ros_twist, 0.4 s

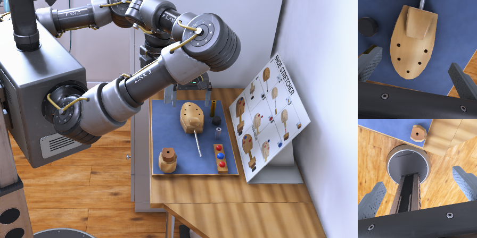R 336 -192 334, 0 0 -100, 0 -100 0, 110. L 590 -49 100, 0 0 -100, -88 48 0, 110. Base. Camera -272 -1082 1057, 49 62 -61, 81 -58 6

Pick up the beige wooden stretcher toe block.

right_twist: {linear: {x: 0.000, y: 0.000, z: 0.000}, angular: {x: 0.00, y: 0.00, z: 0.00}}
right_gripper: {position: 0.110}
left_twist: {linear: {x: 0.015, y: -0.011, z: -0.038}, angular: {x: 0.00, y: 0.00, z: 0.00}}
left_gripper: {position: 0.110}
cmd_vel: {linear: {x: 0.000, y: 0.000}, angular: {z: 0.000}}
